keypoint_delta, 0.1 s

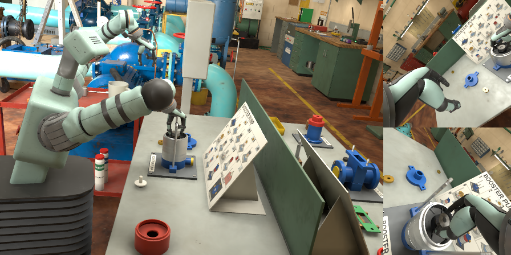R -7 540 1345, 0 100 0, 85 0 52, 21, tips 13 16 104, 13 63 105, 6 36 62. L -160 334 1598, 0 100 0, -99 0 -11, 25, tips 13 -13 105, 13 -65 106, 5 -36 63. Base. Camera 690, 4 36 93, 99 -10 0

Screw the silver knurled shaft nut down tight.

R500500501503500501496500497t499502500i500497500m500500500 L500500501495501500504501501t500500500i500500500m500500499 B500500500
